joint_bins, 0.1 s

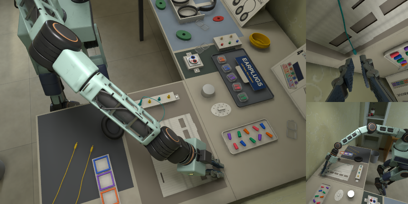R joints -13 78 39 50 -3 27 125, 689 501 841, 25 66 -70, -93 36 0, 17. Torso joints 350. Base. Camera 762 240 1561, -45 13 -88, 22 98 3

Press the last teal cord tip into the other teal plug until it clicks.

128 129 128 128 128 128 127 31 128 128 128 128
